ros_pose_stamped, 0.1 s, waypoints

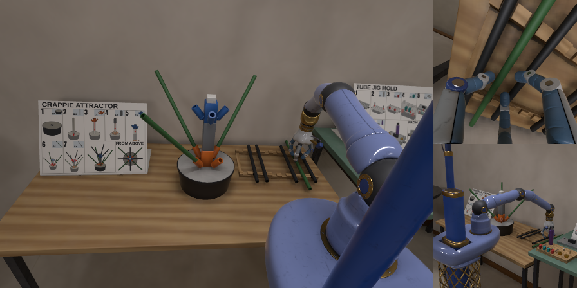R 648 -198 55, 0 0 -100, 17 98 0, 38, tips 0 -27 147, 23 13 147, -24 13 146. Base. Camera -218 419 704, 82 -20 -53, -19 -98 8
pose: {position: {x: 0.6475, y: -0.1975, z: 0.0547}, orientation: {x: -0.088, y: -0.996, z: -0.001, w: 0.002}}
gripper: {position: 0.0381}
thumb: {thumb_x: 0.0000, thumb_y: -0.0271, thumb_z: 0.1466}
index: {index_x: 0.0233, index_y: 0.0135, index_z: 0.1467}
middle: {middle_x: -0.0235, middle_y: 0.0134, middle_z: 0.1464}
base: {forward: 0.0000, left: 0.0000, turn_left: 0.000}

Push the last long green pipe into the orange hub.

pose: {position: {x: 0.6471, y: -0.1994, z: 0.0293}, orientation: {x: -0.091, y: -0.996, z: -0.004, w: 0.002}}
gripper: {position: 0.0390}
thumb: {thumb_x: 0.0000, thumb_y: -0.0278, thumb_z: 0.1468}
index: {index_x: 0.0237, index_y: 0.0134, index_z: 0.1469}
middle: {middle_x: -0.0240, middle_y: 0.0138, middle_z: 0.1464}
base: {forward: 0.0000, left: -0.0006, turn_left: 0.000}
